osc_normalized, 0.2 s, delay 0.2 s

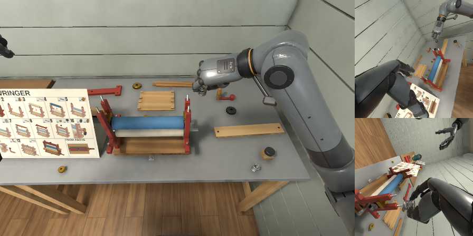R 519 -78 351, 53 16 -83, -7 99 15, 10, tips 17 28 123, 25 64 125, 6 45 64, -14 43 57. L 370 349 525, 1 -1 -100, -82 57 -1, 96, tips 17 13 122, 29 -106 123, 6 -107 125, -18 -107 121. Base. Head 0 50. Camera 127 0 682, 64 0 -77, 0 -100 0

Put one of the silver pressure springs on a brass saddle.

[0.027, 0.072, -0.152, -0.002, 0.001, -0.115, 1.00, 0.000, 0.000, 0.000, 0.000, 0.000, 0.000, 0.000, 0.000, 0.000, 0.000, 0.000, 0.000, 0.000, 0.000, 0.000, 0.000, 0.000, 0.000, -1.00, 0.000, 0.000, 0.000, 0.000, 0.000, 0.000, 0.000, 0.000, 0.000, 0.000, 0.000, 0.000, 0.000, 0.000, 0.000, 0.000, 0.000]
